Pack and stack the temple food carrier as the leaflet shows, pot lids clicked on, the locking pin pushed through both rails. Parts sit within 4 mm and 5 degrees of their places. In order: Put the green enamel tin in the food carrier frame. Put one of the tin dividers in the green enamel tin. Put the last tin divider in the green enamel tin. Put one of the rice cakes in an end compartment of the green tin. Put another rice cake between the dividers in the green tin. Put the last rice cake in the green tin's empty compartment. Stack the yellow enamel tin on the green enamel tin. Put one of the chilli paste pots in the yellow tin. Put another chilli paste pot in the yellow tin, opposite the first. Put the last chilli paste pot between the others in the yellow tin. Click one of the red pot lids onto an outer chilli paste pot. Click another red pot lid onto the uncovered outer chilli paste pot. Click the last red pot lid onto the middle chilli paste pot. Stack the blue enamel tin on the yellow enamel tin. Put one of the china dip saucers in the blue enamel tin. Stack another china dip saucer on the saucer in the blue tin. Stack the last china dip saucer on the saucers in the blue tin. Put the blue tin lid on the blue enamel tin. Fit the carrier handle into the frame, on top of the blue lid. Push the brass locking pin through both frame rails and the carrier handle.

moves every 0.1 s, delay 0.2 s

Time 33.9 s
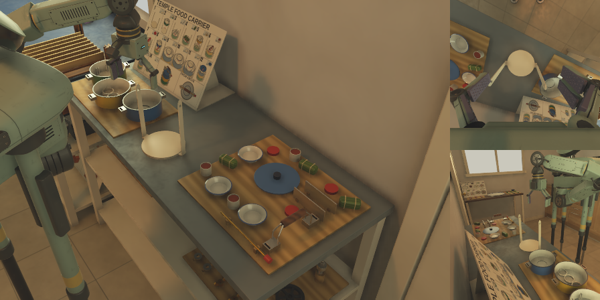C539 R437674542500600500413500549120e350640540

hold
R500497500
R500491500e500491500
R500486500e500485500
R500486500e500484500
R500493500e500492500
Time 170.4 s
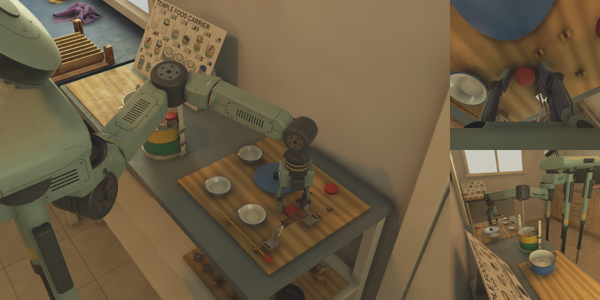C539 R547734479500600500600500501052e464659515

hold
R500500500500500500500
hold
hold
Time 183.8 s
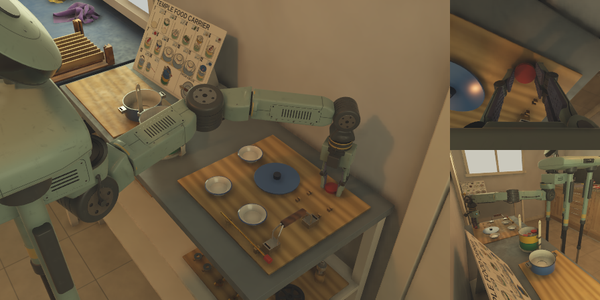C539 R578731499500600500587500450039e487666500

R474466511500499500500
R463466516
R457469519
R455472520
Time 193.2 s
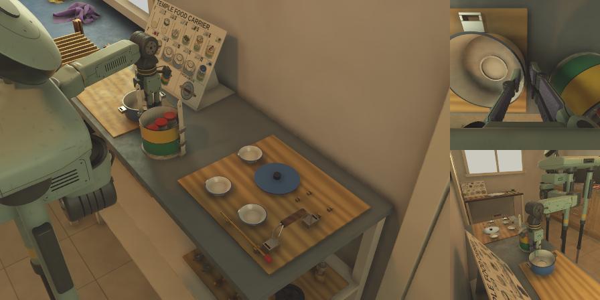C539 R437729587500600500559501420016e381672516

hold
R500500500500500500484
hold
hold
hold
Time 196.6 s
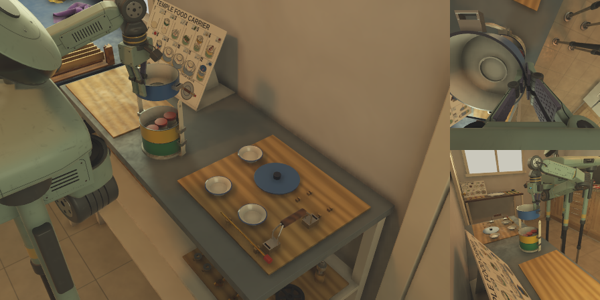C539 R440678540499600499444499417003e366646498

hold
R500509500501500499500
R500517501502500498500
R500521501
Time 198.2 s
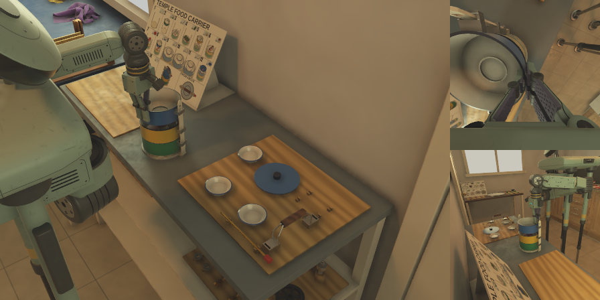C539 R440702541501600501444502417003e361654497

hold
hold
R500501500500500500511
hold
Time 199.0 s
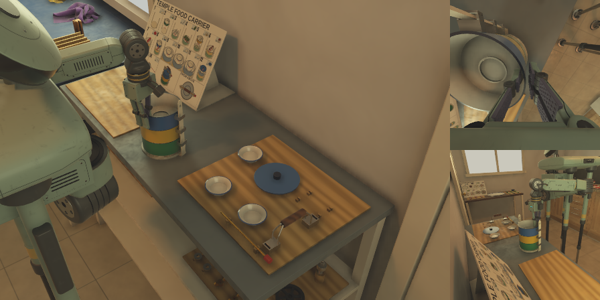C539 R440705540502600501444502417017e361655496

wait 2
R500490500
R500481500
R500475500
R503475498499500501509
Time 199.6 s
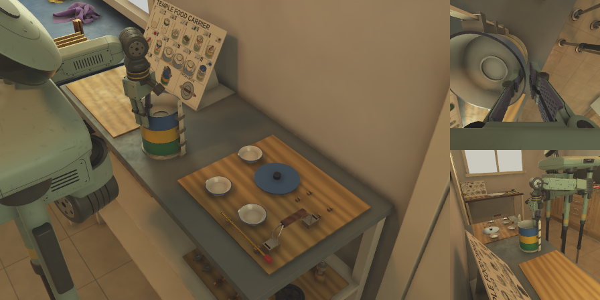C539 R440701541502600502444502417017e361653496

R513477490499499501500
R526483480499499501520
R534496473499499501500
R538508471499498501518
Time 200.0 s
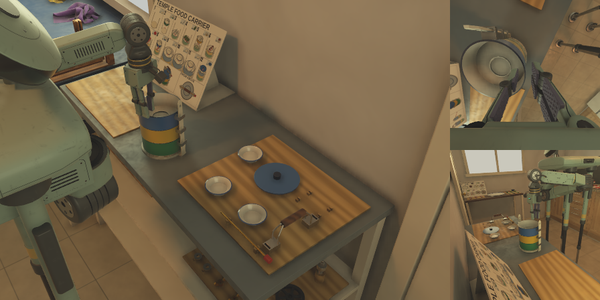C539 R446692536501600501445501417032e365647498

R539515471499498500500
R539518471499498499518
R538521471
R538522471500499500518e528510523
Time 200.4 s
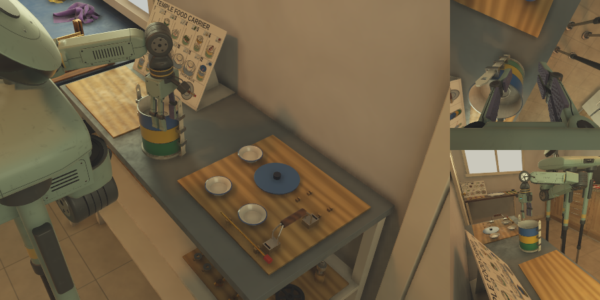C539 R462697524500600500447500415054e374645504

R537522472500499500500e531514524
R537524472500498499518e534510521
R537525472500498499500
R536526472500499499515
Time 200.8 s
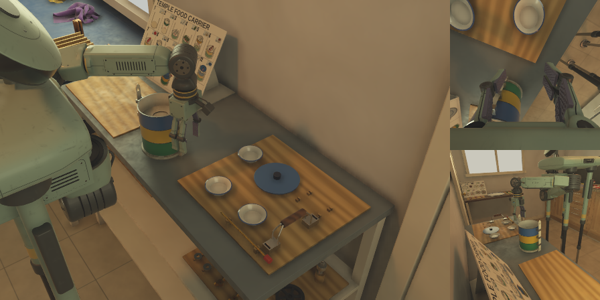C539 R478706513499600500449500414077e388648513

R533528475500499499500
R530529477499499499508
R521526484
R512520491500499500500
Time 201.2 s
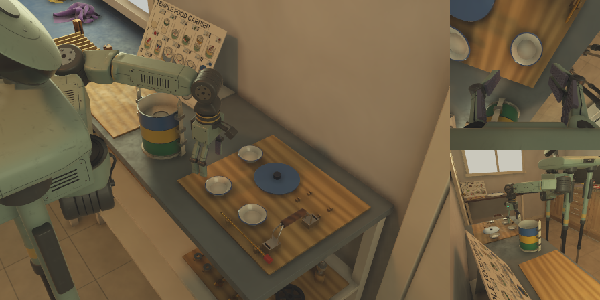C539 R492718502500600500450500413094e404650520

R505512496
hold
hold
hold
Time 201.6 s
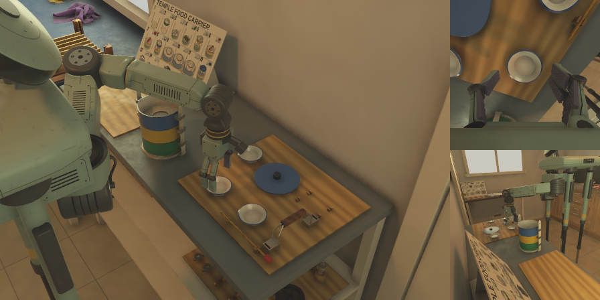C539 R496724499499600500451499413094e409652521

R500510501500501499500
R500519501
R500521501
R500515500
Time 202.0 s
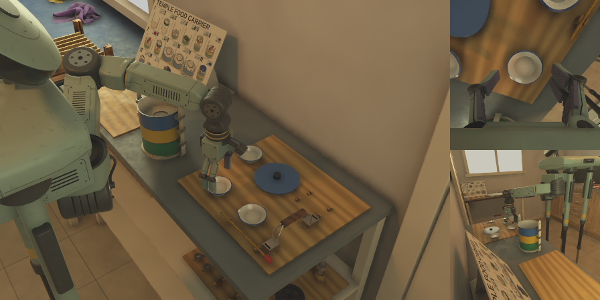C539 R495728499500600500451500413094e408654522

R500509500
R500503500
hold
R500500500500500500482
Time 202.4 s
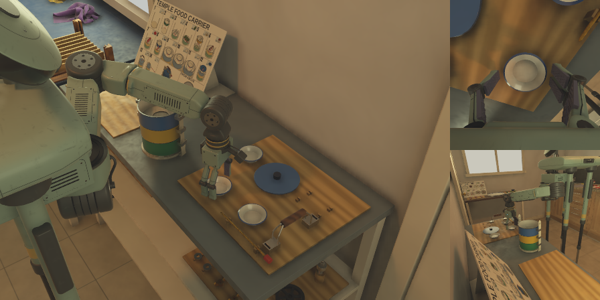C539 R496732500500600500450500413094e409656523

hold
hold
hold
hold
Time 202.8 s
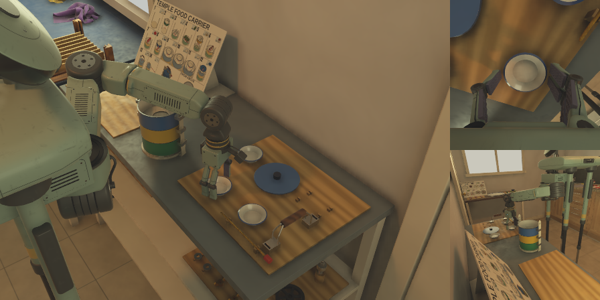C539 R496732500500600500450500413081e409656523

hold
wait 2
R500491500
R500481500
R499472501
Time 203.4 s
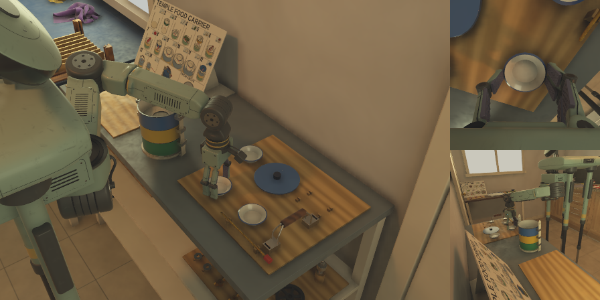C539 R496731499500600500450500413078e409655522

R499466501
R497458503
R495450506e492490495
R492448510500501500500e490500498
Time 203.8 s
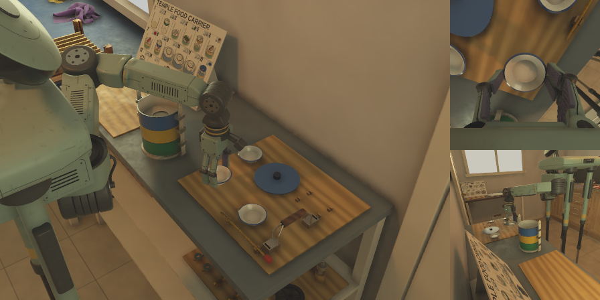C539 R495716500501600500451500413078e406649520

R488450515e488497496
R484453520500501501500
R480456524
R476462530500501501500
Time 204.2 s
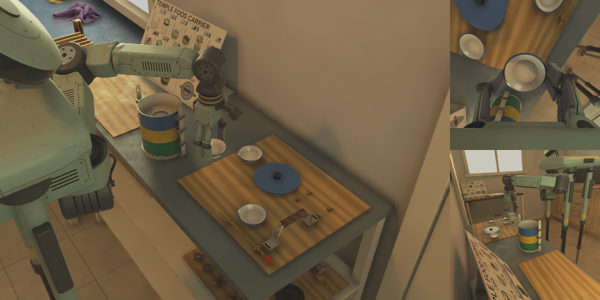C539 R490695506501600500449500414078e401646518

R472469534e477491488
R469476538500502500500e477494488
R467481540e477499490
R467487542500502500500e480504493
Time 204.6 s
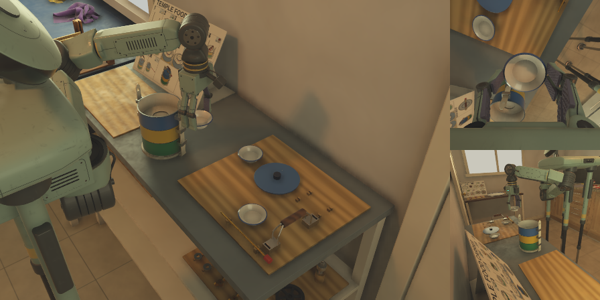C539 R479681519500600500448500415078e391643513

R467491542
R466494542501501501500
R466495541501501501500e486501492
R466498542501502501500e488500493
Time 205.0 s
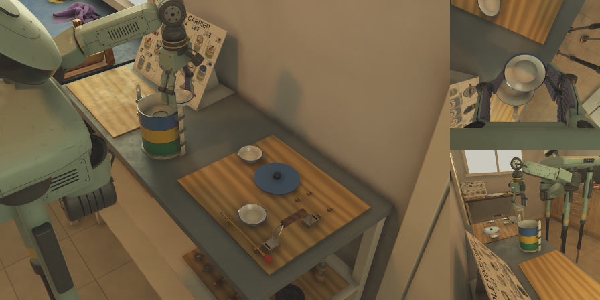C539 R464677537501600499446500416078e383646510

R467502540e490502495
R476509530500501500500e491500495
R486513518e493495493
R494510508e496494495
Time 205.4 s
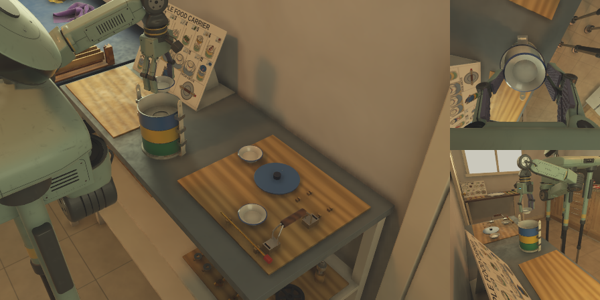C539 R451677552501600499444499417078e379646508

R498504502501500501500
hold
R500500500
R500502500
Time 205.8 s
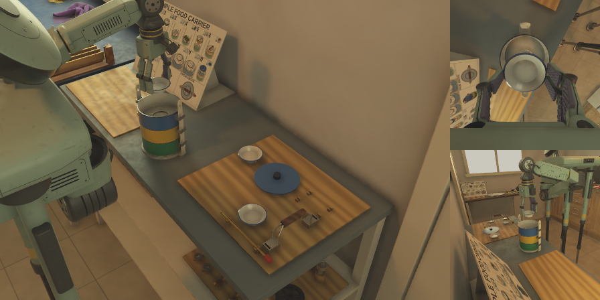C539 R450680554500600499444499417078e378645506

R500510500501500500500
R500521500
R500532500
R500536501
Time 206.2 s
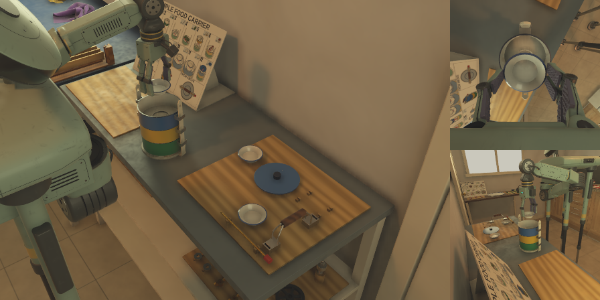C539 R450684554500600500444500417078e376647507

R500536500
R500531500
R500523500
R500515500
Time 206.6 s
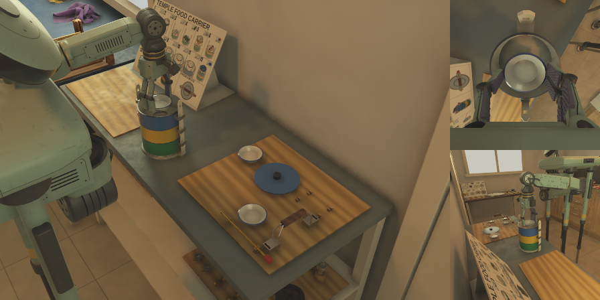C539 R450699554500600500444500417078e374654508

R500511500
R500509499
hold
R500502500
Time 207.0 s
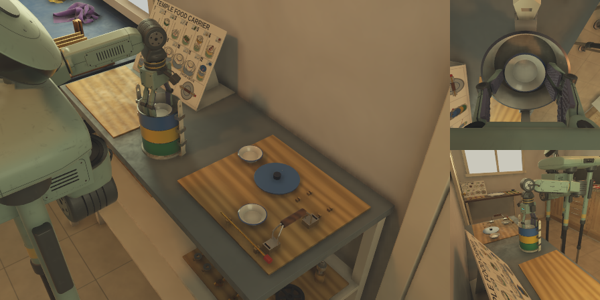C539 R450705554500600500444500417078e373656508

hold
hold
R500500500500500500507
hold
hold
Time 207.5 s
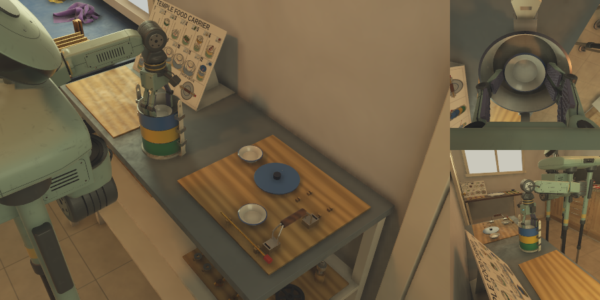C539 R450705554500600500444500417080e373657508

hold
hold
hold
R500491500
R500481500
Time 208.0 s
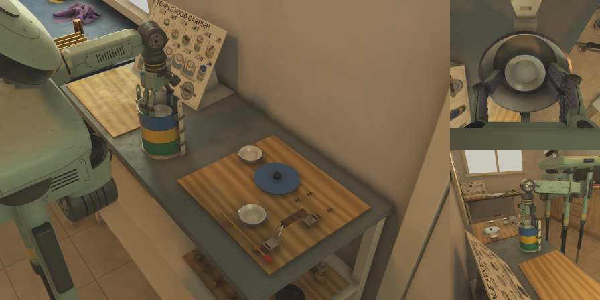C539 R450705554500600500444500417085e373657508

R500474500
R501471500
R503465499
R507458498
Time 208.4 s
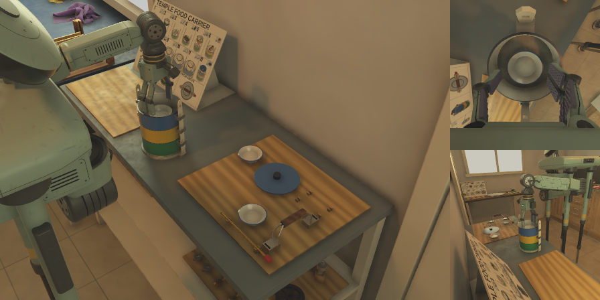C539 R450695554500600500444500417085e374652507

R517458495
R529464492499499500503
R541481489
R545501488500498500500
